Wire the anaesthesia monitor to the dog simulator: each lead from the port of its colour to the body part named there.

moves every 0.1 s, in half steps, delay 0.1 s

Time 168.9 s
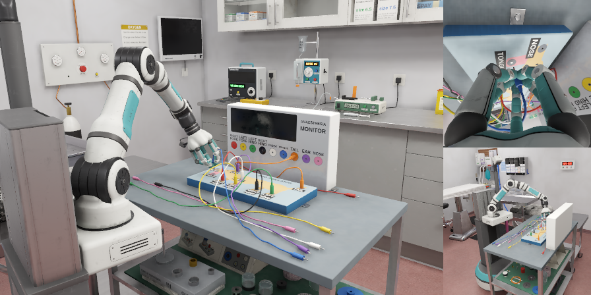C515 R490613622547588499588453498010t500488643i510496643m509510643r491509644l489496642e438510534

hold
R498498496
hold
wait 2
R497502497
R497506497
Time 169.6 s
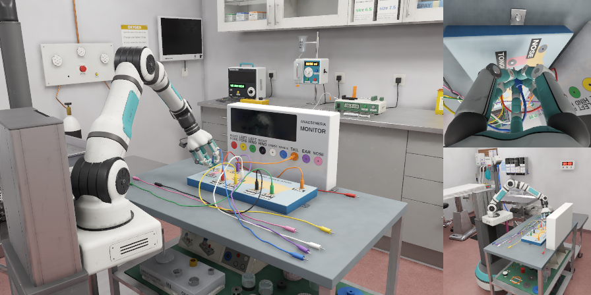C515 R490613621547588499588453498010t500488643i510496643m509510643r491509644l489496642e438510534

R498510499
R500512497
R500514497
R500512497
R500506497
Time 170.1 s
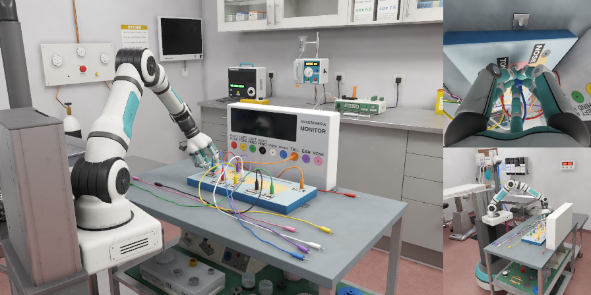C515 R489617622547588499588453498010t500488643i510496643m509510643r491509644l489496642e439511536

hold
hold
R500504497t500519487i474509479m482477478r519477477l526509479
R501508496t500527477i464512463m476469463r525469462l535512464
R501516496t500528476i464512462m475469461r525469460l536512463
R501522496m475469461l535513463
